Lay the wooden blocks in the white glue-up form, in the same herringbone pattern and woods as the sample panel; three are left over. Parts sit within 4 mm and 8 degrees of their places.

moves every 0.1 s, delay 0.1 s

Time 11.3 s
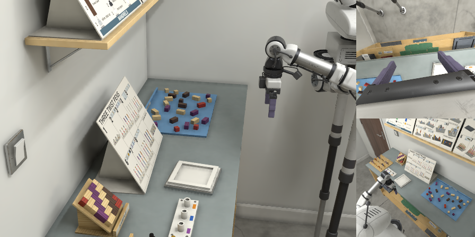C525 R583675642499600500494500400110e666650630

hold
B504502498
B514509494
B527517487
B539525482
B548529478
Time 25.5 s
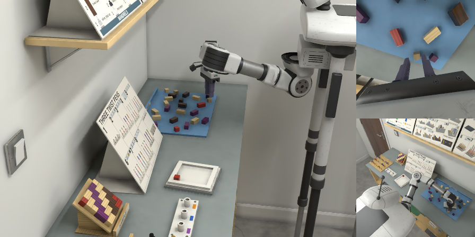C525 R538717778500600500459500591031e536643689

R502505502
R502507503500502500500
R502508502
R501510501
R500510500
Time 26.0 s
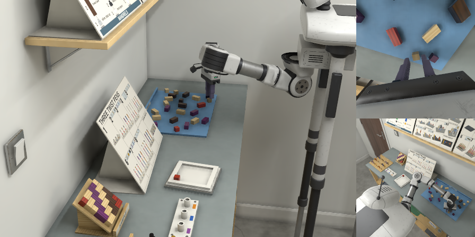C525 R539720779500600500461500592031e536644690

R500508500
R500505500
hold
R500501500
R500500500500500500469
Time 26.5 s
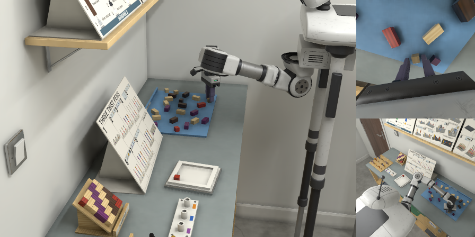C525 R539724779500600500461500592031e535646690

hold
hold
R500500500
hold
hold
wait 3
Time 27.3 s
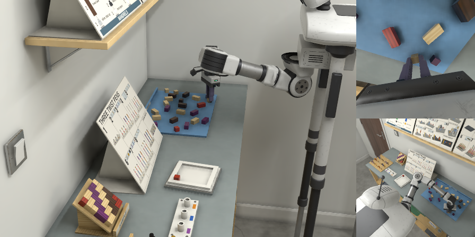C525 R539724779500600500461500592018e535646690

hold
R500489500
R500478499
R499476494500499500500e505492490
R498482485500498500500e503505481
R495490466500495500500e506513463
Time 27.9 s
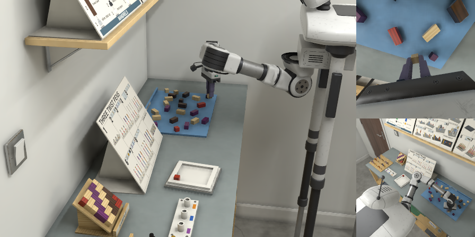C525 R539717778500600500461500592018e536643689

R492496448500493500500e514509447
R490499436500491500500e524503437
R490500432500490500500e531502437
R490501431500490499500
R490501431499490499500
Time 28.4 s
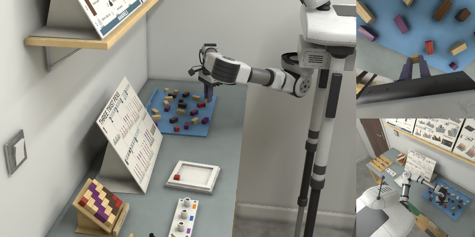C525 R535714752499600501449499586018e545647662

R490500430499490499500
R490500431499490500500
R489500431500490500500
R489500431500490500500e550507463
R489500431500490500500e549509468
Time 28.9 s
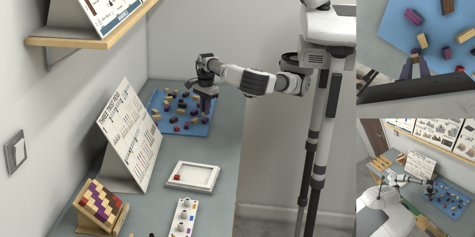C525 R529714716500600500435500576018e569648636

R489500431499490500500e546507474
R489500431499490500500e542506480
R489500431499490500500
R489500431499490500500
R489500431500490500500
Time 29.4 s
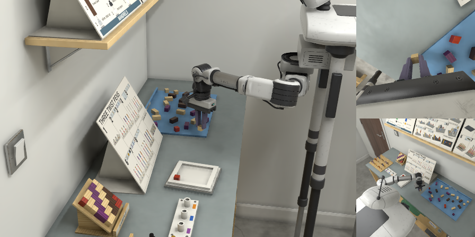C525 R524714684500600501424500564018e592652623

R489500431500490500500
R489501431499490500500
R489500431499490500500
R489500431499490501500
R489501430499490501500e505501499
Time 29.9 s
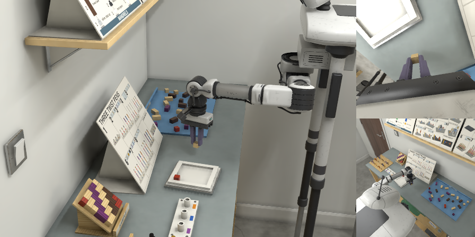C525 R518714646501600501412500548018e604654619

R489501431499490500500e499502500
R489502433499490500500e492503501
R489503438499491500500
R490503448499492501500
R492503461499494501500
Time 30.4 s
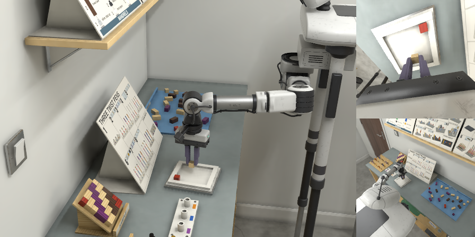C525 R513715611501600501405500532018e602656619

R495502477
R497501489499499500500
hold
R499500499
hold
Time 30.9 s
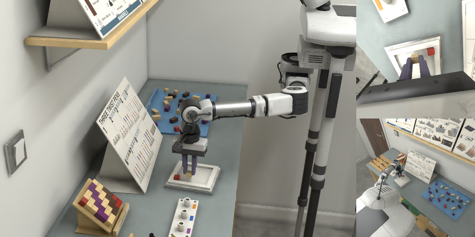C525 R510716599500600500404500527018e598658620

hold
R500500500
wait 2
R499501500
R498502500
R498505500
R499507500
R500508500
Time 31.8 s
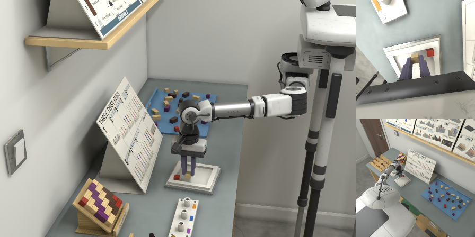C525 R510718599500600500404500527018e598658620

R500508500
R500508499
R500508499
R500506499
R500505499
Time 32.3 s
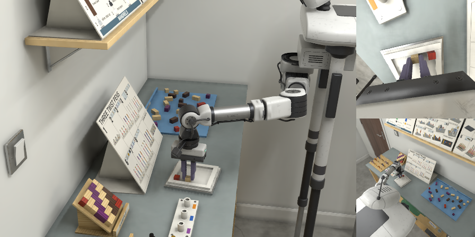C525 R510722599500600500404500527018e598660619

hold
R500502499500499500500
hold
hold
R500501499500500500510
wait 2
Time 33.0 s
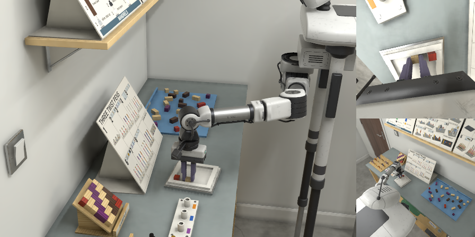C525 R510722599500600500404500526018e598661619

hold
hold
hold
hold
hold
R500484500
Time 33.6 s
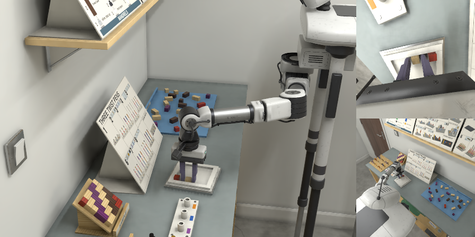C525 R510723599500600500404500526028e598661619

R500470501500500500503
R500467503
R501476508500502500500
R503487525500506500500
R504495543500510500500
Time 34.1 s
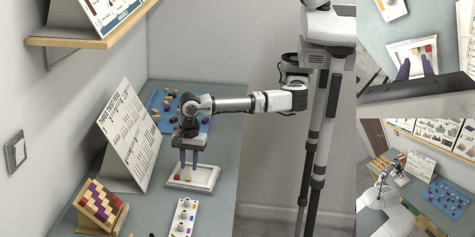C525 R510711601500600500404500528031e598655620

R506500557500512500500
R506501564500514500500
R505500566501515500500
R503500567501515499500e496499501
R500500567501515499500
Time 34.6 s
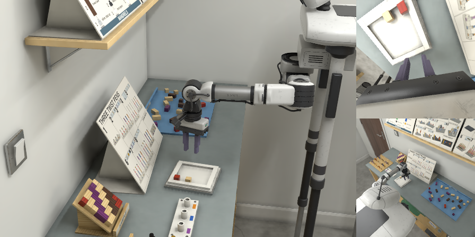C525 R513710631499600500413500550031e603652620

R497501567501515500500
R494500565501515500500
R492500564500515500500
R488500563500515500500
R484500562501515500500
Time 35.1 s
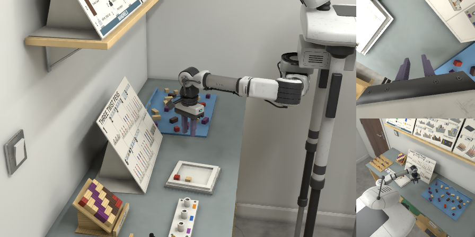C525 R510710664500600499429500571031e593650623

R481500562501515500500
R478500561500515500500
R475500560500514500500
R472500559500514500500
R470503559500515500500
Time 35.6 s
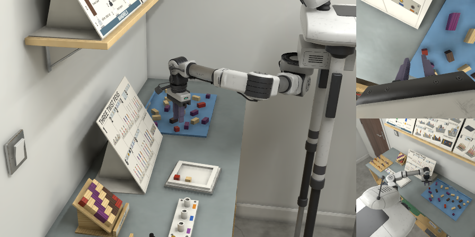C525 R500710696500600500450500587031e570650635

R468506558500515500500
R468510554501514501500
R470514548501512501500
R476514538500510501500
R483512527500507501500
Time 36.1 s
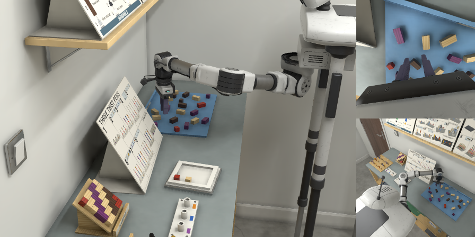C525 R484715723501600500472500596031e548653656

R491507513
R496503505500501500500
hold
hold
hold
